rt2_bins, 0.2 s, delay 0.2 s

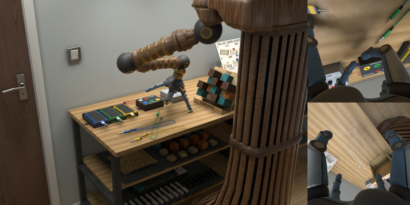R 411 -497 283, 0 0 -100, 0 100 0, 195, tips 0 -110 179, 109 0 179, 0 109 179, -109 0 179. L 545 128 41, 25 20 -95, -62 79 0, 24, tips 0 22 163, 146 -1 157, 0 -21 163, -146 0 158. Base. Camera -1158 1356 938, 77 -51 -39, -55 -83 -1

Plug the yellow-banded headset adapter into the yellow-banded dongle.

0 128 128 128 128 128 128 0 128 128 128 128 128 128 128 128 128 128 128 128 120 131 128 128 128 128 224 128 128 128 128 128 128 128 128 128 128 128 128 128 128 128
